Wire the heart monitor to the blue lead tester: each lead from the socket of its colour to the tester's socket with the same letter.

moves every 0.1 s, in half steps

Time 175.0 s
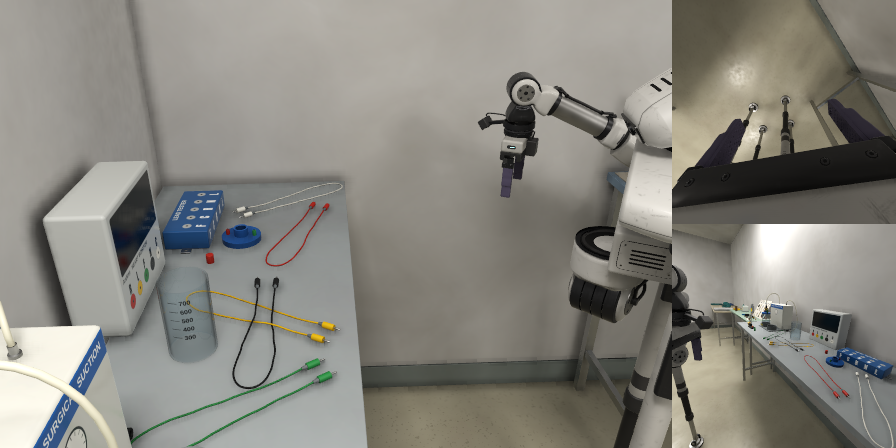C527 R603639567500600500547501588110e681623551

hold
R500496500
R500486500e500486500
R500474500e500472500
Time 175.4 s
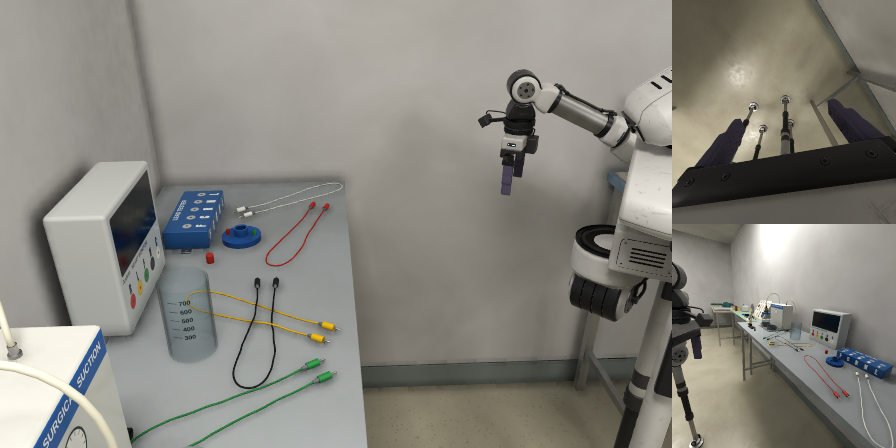C527 R603637567500600500547501588110e681621551

R500462500e500462500
R500454500e498458499
R500452500e497456501
R500454500e499456502
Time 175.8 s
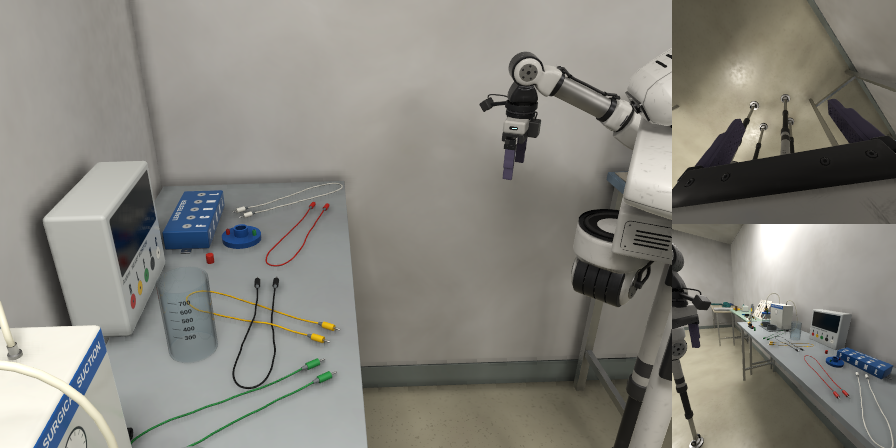C527 R603627567500600500547501588110e681612551

R500454500e500456500
R500460500e500458500
R500458500e500458500
R500458500e500458500
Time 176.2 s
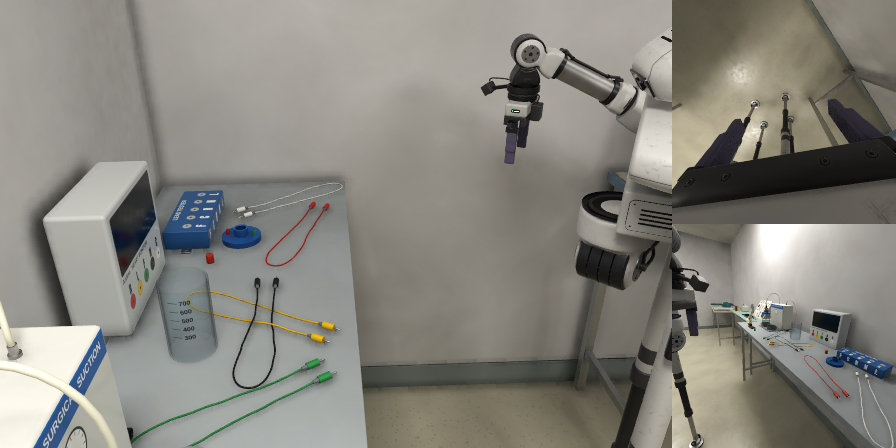C527 R603617567499600500547501588110e681603551

R500460500e500458500
R500460500e500458500
R500458500e500458500
R500458500e500458500
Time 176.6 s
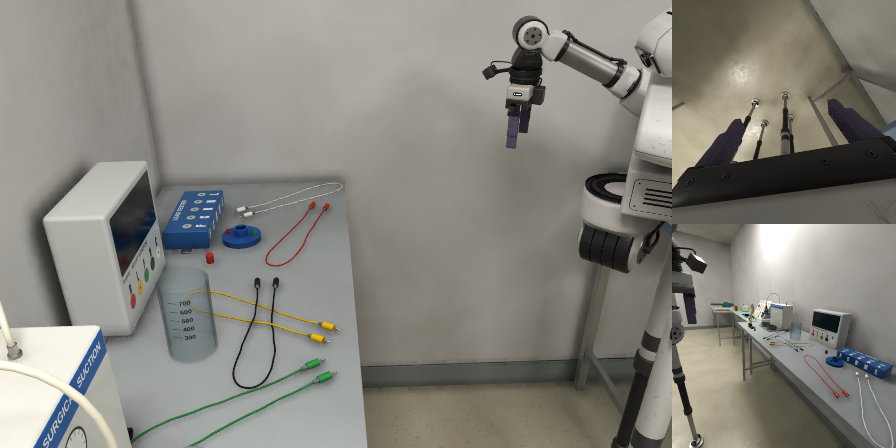C527 R603608567500600500547501588110e681594551

R500460500e500458500
R500464500e503462499
R500474500e504468500
hold
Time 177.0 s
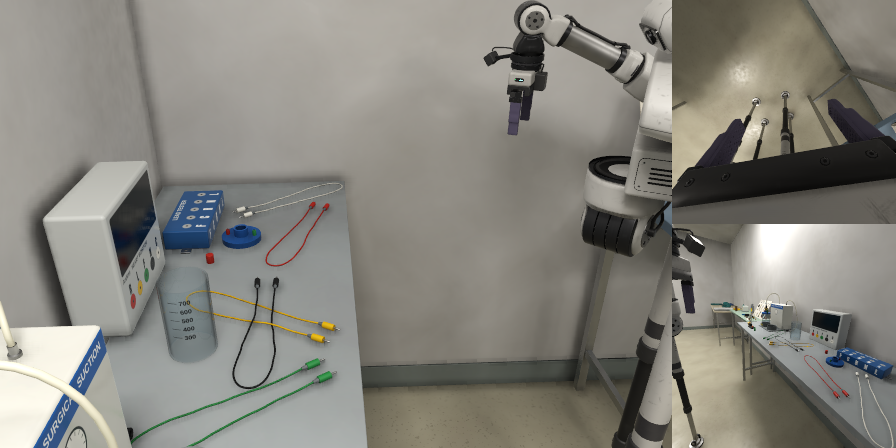C527 R603601567499600500547500588110e681586551

hold
hold
hold
hold
hold
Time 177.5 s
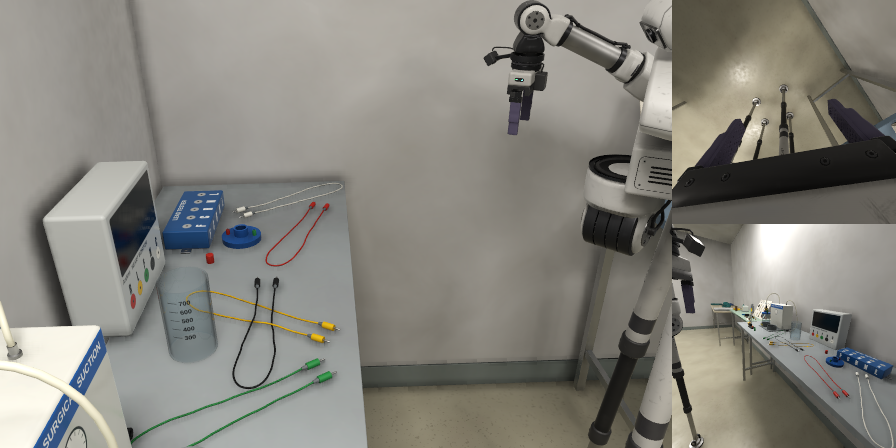C527 R603602567499600500547501588110e681585551

B505499503
B515497509
B528496516
B540494522
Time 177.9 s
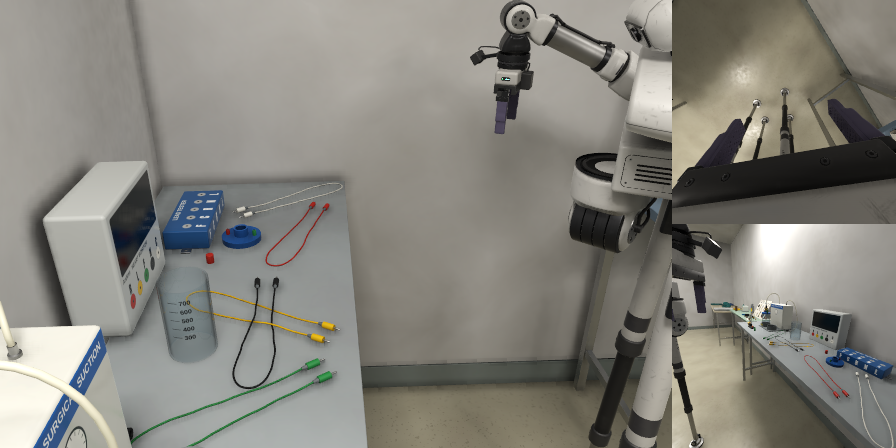C527 R593601569499600500544501590110e674585554

B549493528
B556492532
B561491535
B563491536
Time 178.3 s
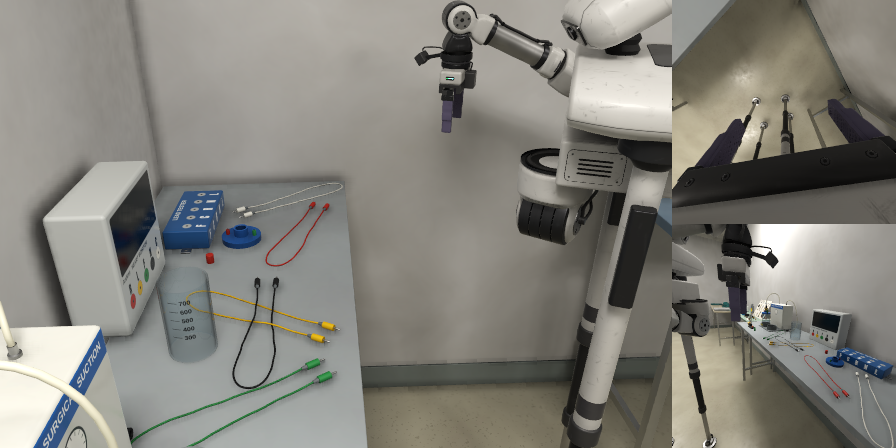C527 R561602574500600500535501594110e646585567

B562491536
B559492534
B553493530
B545494526
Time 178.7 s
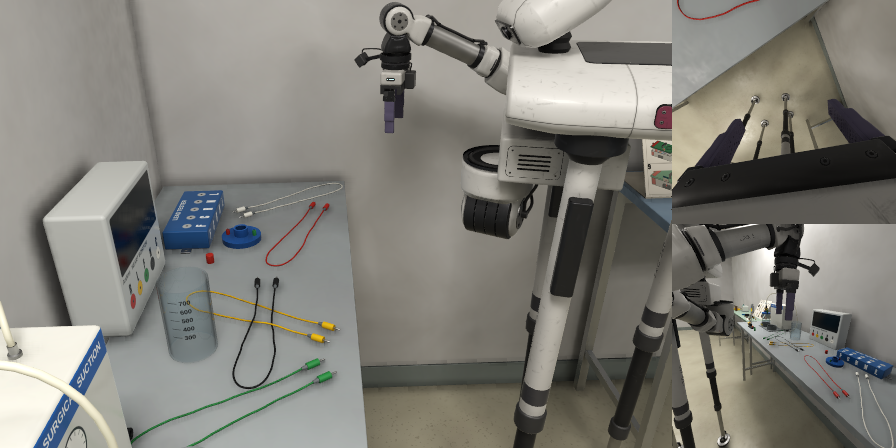C527 R530602576500600500525501597110e613585577

B534494520
B522496513
B510498506
hold
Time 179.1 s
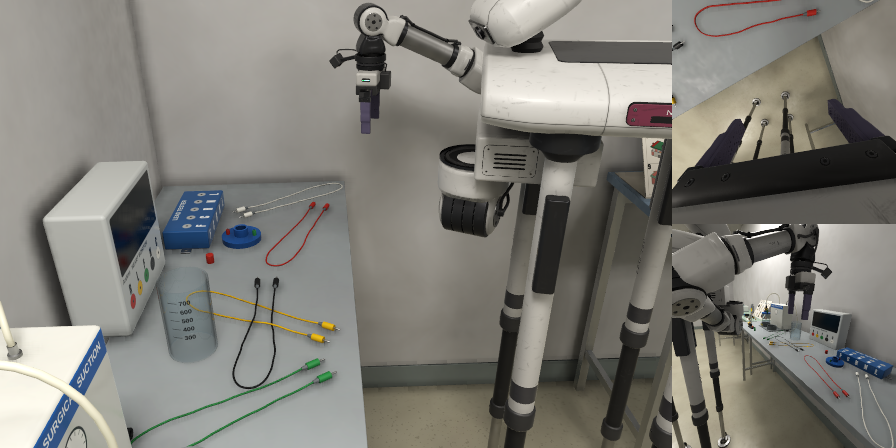C527 R519602576500600499522501598110e599585581

hold
hold
hold
hold
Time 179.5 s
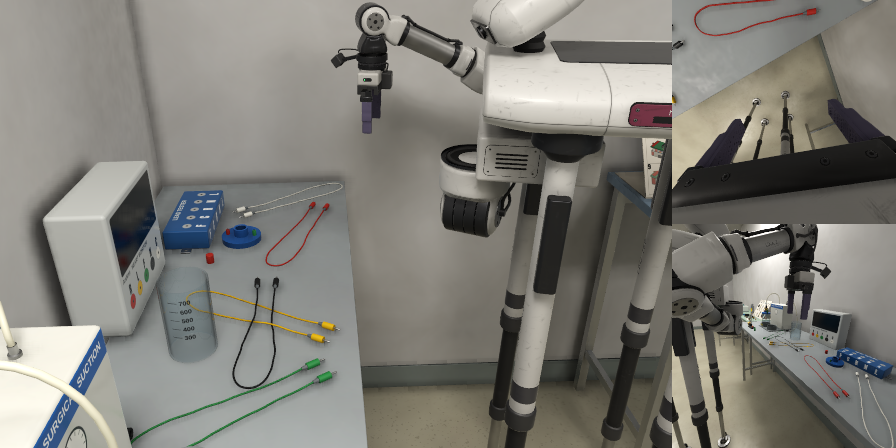C527 R520602576500600500522501598110e600585581

hold
R484518501505498504460e504494495
R466538501511496510460e504496495
R449556500515494514460e500502500
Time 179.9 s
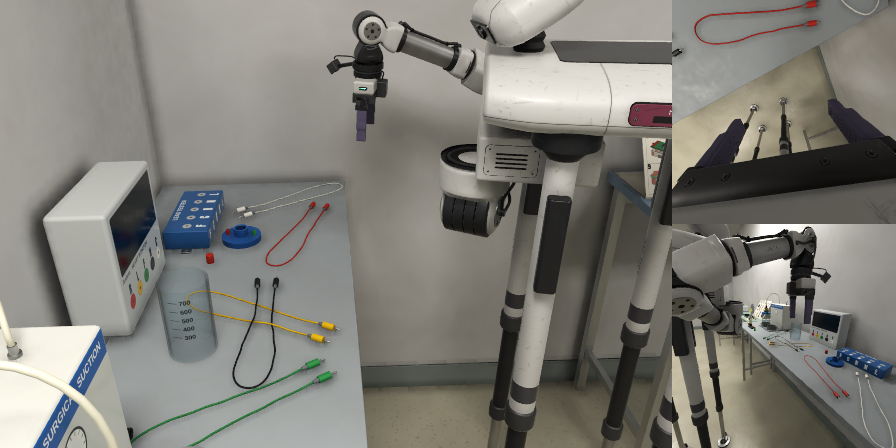C527 R515607576495600505520496598110e600585580

R436568500518494518500e491512509
R424578496521496521460
R416584490521498526460e469546532
R412584479517504528460e462546533
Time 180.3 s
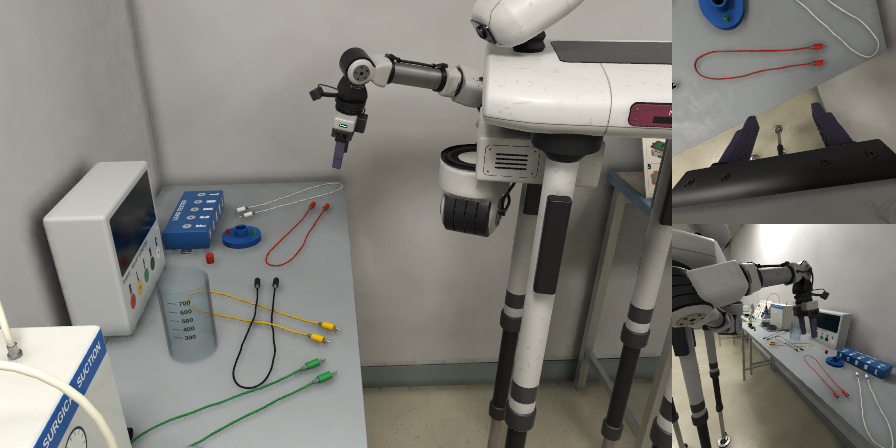C527 R498625575479596519519485597069e596590584

R409582471514510531464e459528525
R410574461513516533500e446514520
R413568451511522532500e430502520
R420558445509528531500
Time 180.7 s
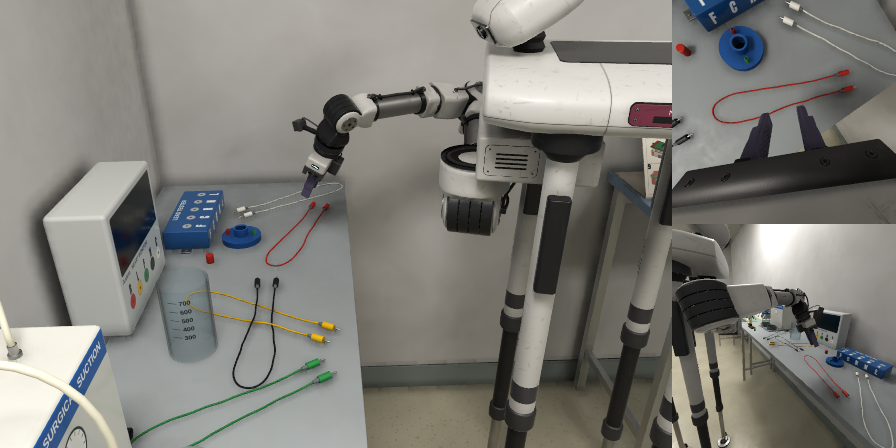C527 R479640565462587531536483592034e584593589

R428548443507530530500
R437540438505534527500
R443534434503538521500e360504501
R450532425501542516500e341506485
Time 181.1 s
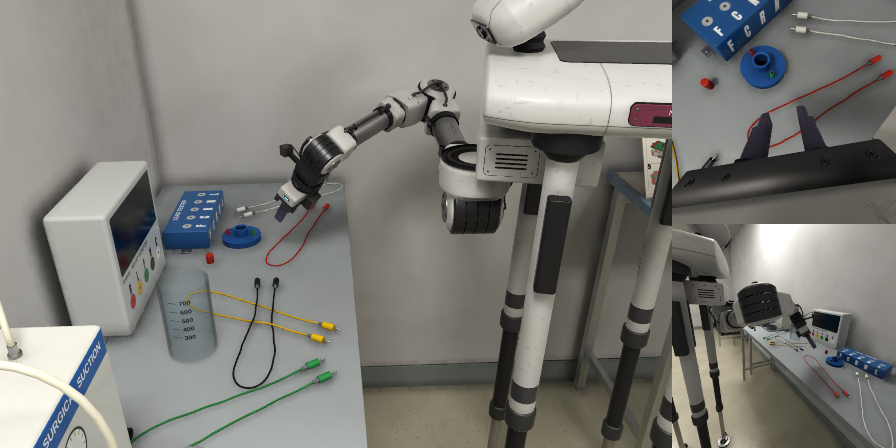C527 R466649552458579545561488578034e558592590

R454530416498546513500e330500462
R460526405494552508500e327502440
R465524394491556505500e334512426
R474520389488556503500e358502413
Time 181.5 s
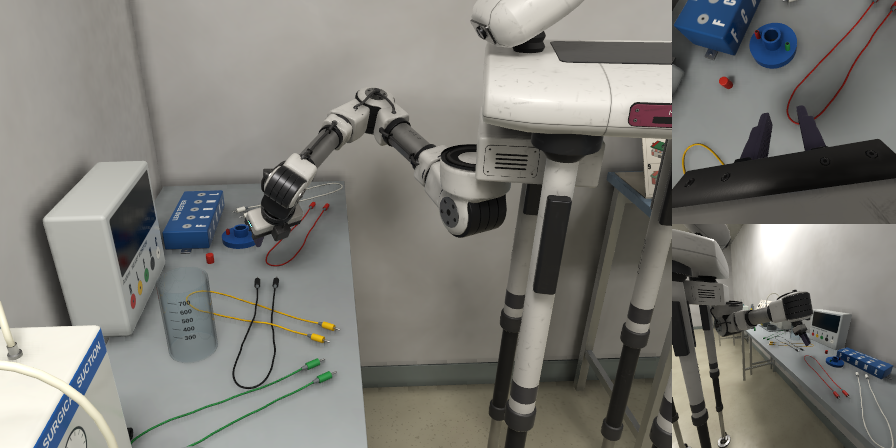C527 R458655530475579555587494548034e521593578

R479514392484552501500e391490414
R486508406483546503500e420500428
R489508421483538503500e442512445
R491506440488528501500e463498457
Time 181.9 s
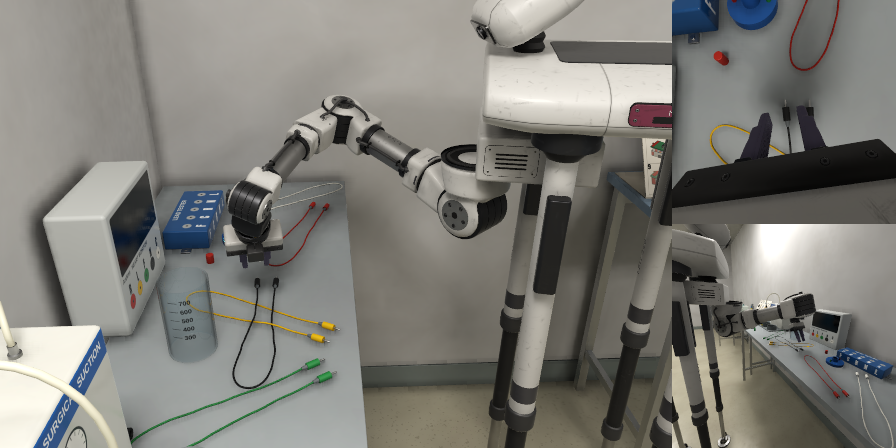C527 R455657511492585552598499518034e502593562

R494504457491518500500e479480465
R498502477495510502500e492482480
hold
hold
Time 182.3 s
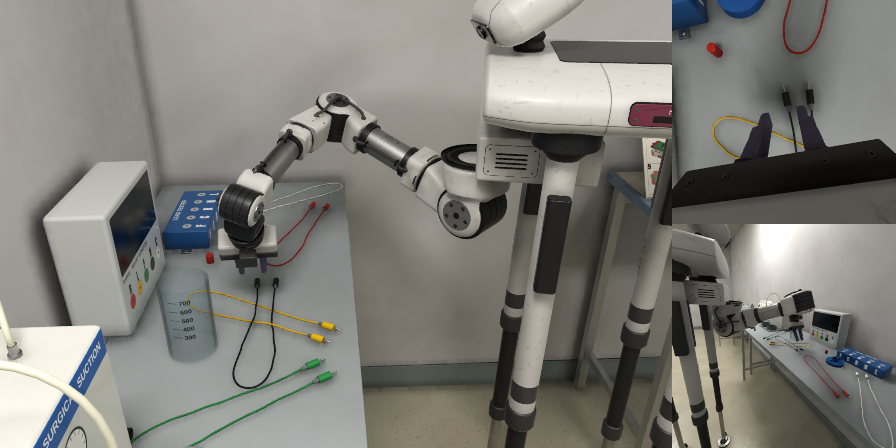C527 R455657507494587550599500511034e499590557

hold
R501510507
R500524513500498500500
R500534518
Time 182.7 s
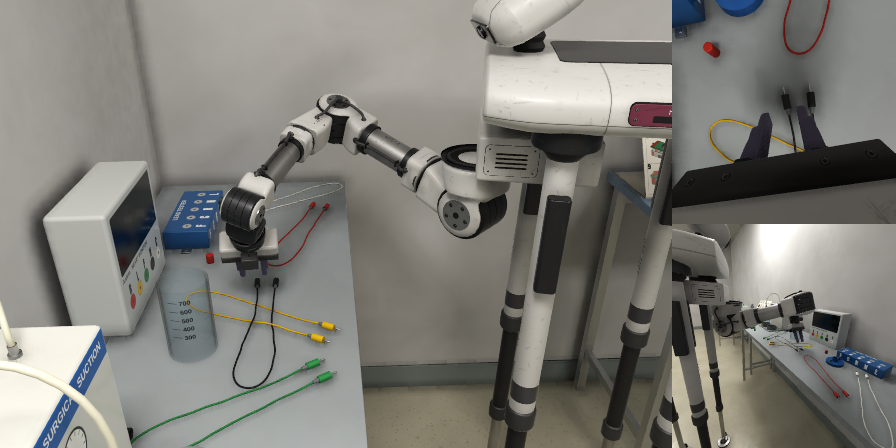C527 R455661509494587550599500512034e499591558

R502536519
R502532519
R501530516
R498526513
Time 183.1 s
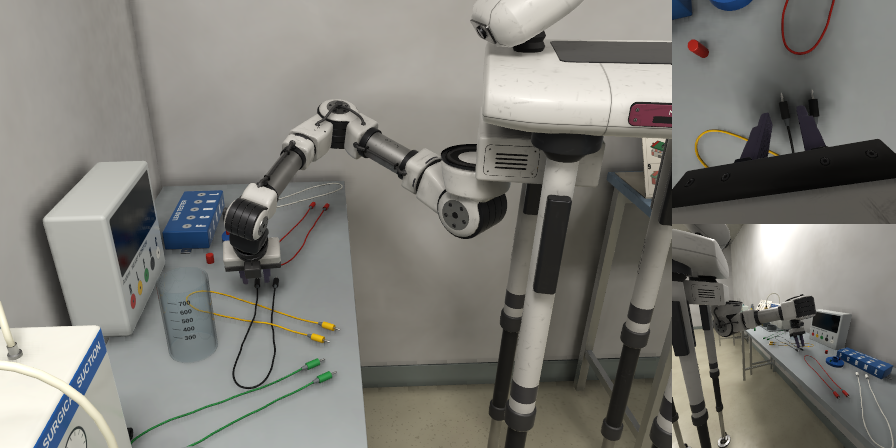C527 R455668513494587550599500512034e500595561

R498522513e504504506
R499514511
R499508506
hold
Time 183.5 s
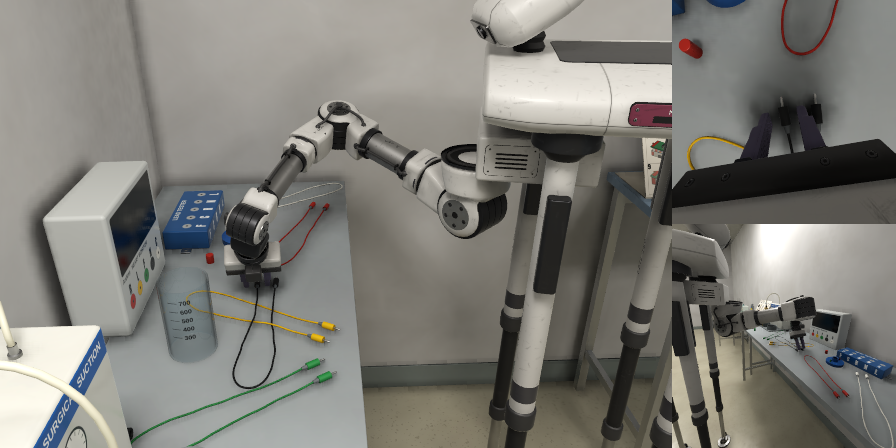C527 R455671515494587550599500512034e501596562

R500502500
R500500500500500500466
hold
hold
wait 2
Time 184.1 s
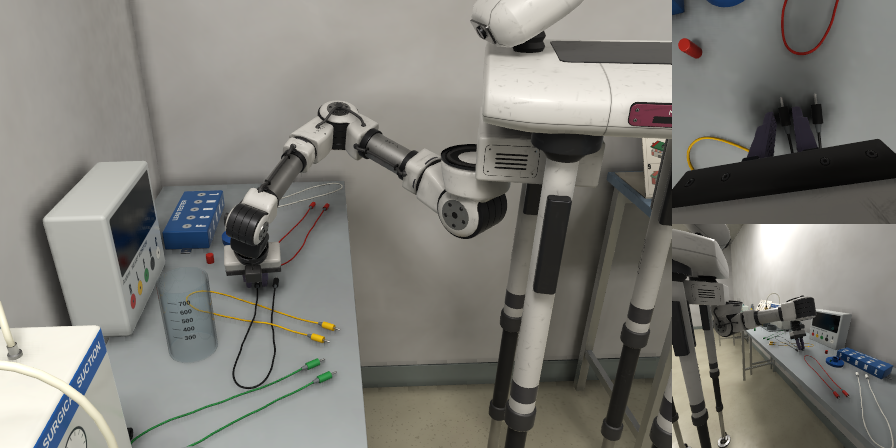C527 R455671515494587550599500512016e501596562

hold
hold
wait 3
R500478500
R497456501500496500500
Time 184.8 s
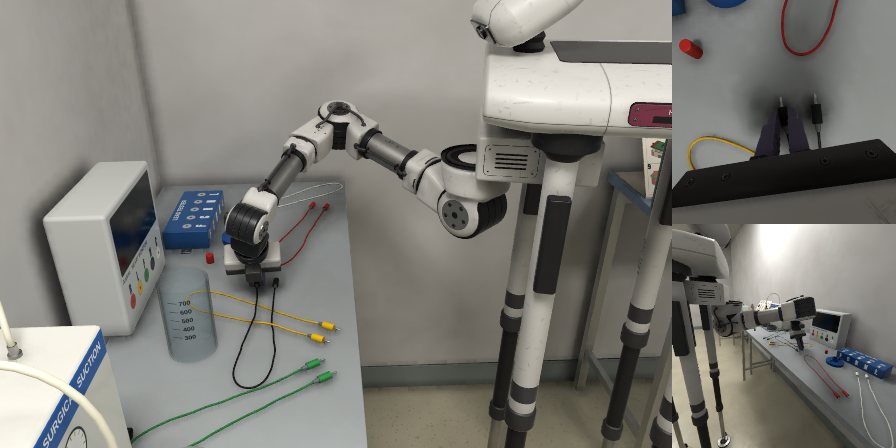C527 R455670515494587550599500512011e501596562

R484440506500484500500
R468440511500468500500e526466510
R449456518497454501500e531476519
R437474520497442501500e531494528
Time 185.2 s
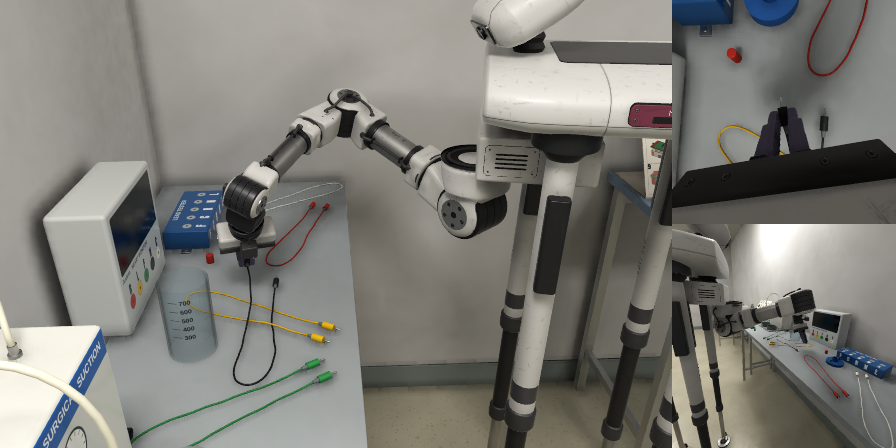C527 R450658516485587547596500529011e506590565

R431484522497436501500e532504531
R428488520498434499500e531510533
R426492515500434500500e524518529
R426496506499436502500e514524522
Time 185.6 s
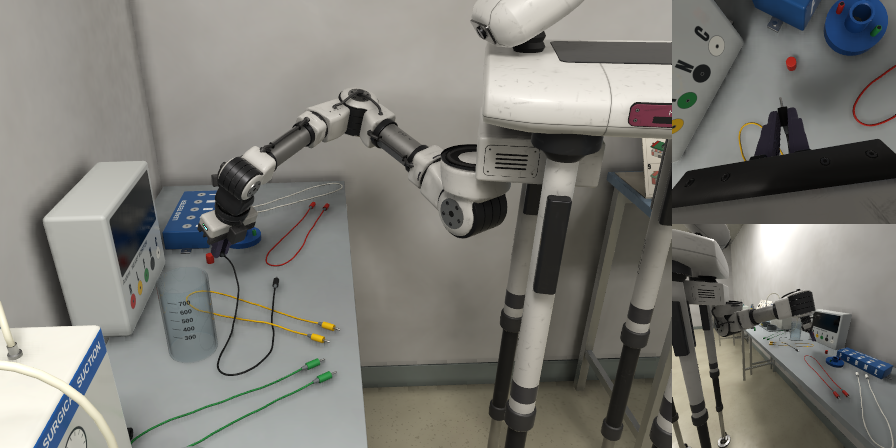C527 R433655521464588532567501574011e512592571

R437502496499436502500e511526519
R450506489502436501500e511526519
R464506487502436501500e513526520
R472504489502440501500e515528520
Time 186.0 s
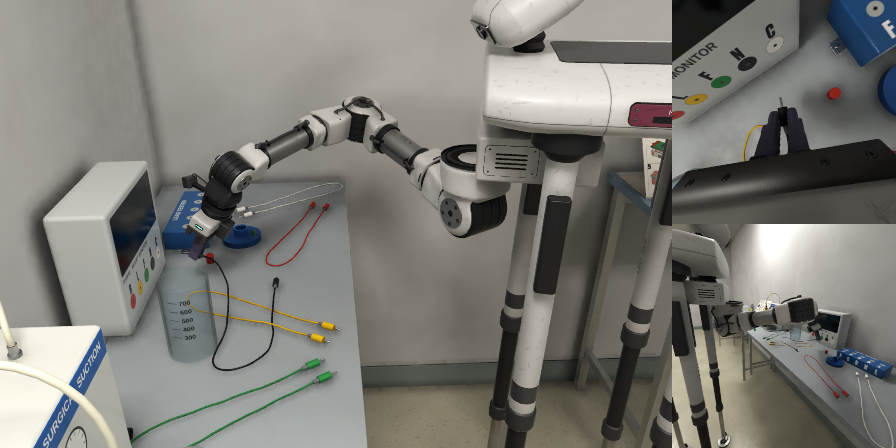C527 R421655519453587512526501597011e514597575

R470508492501452503500e504528511
R464514491501464503500e494528504
R463516493502478501500e485520495
R470514497500492500500
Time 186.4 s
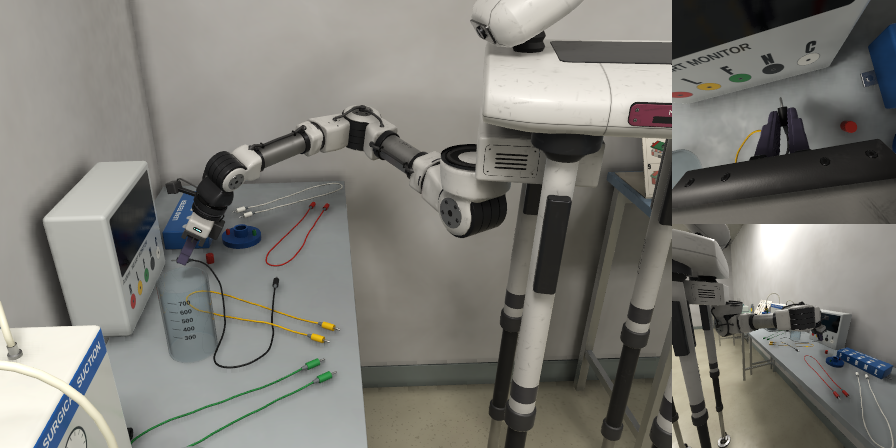C527 R414658517450587499498500600011e513603576

R483508498
R494502499500500500500
R500500500
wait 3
R498500499
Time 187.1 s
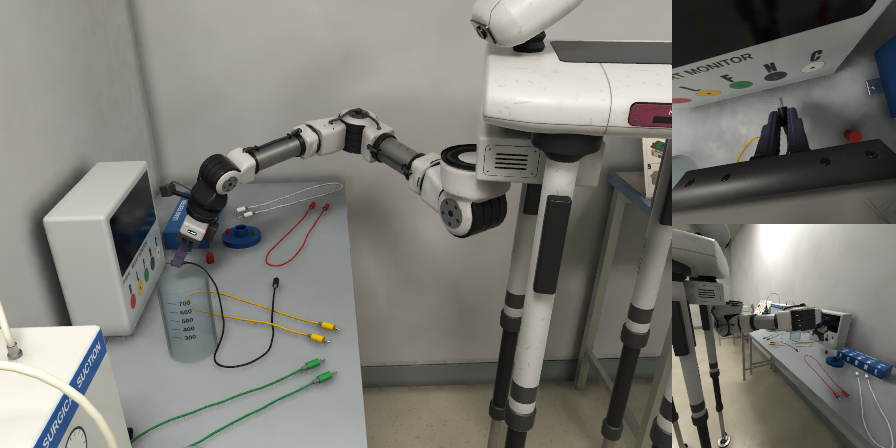C527 R412659517450587499497500600011e511604575

R494498499
R489498499
R488500501
R489500499
